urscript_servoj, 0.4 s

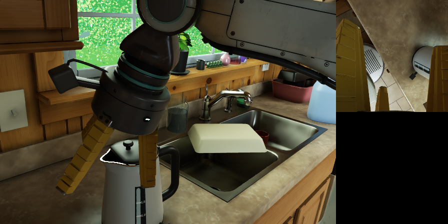R joints -34 -9 90 77 136, 330 187 298, 31 21 -93, 94 -22 26, 101. Torso joints 429. Camera 20 373 520, 66 -67 -34, -70 -71 5
servoj([-0.6019, -0.1525, 1.5700, 1.3439, 2.3659])
rq_move(0)
set_torso([0.429])

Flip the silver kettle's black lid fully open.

servoj([-0.6041, -0.1461, 1.5322, 1.3751, 2.3677])
set_torso([0.412])
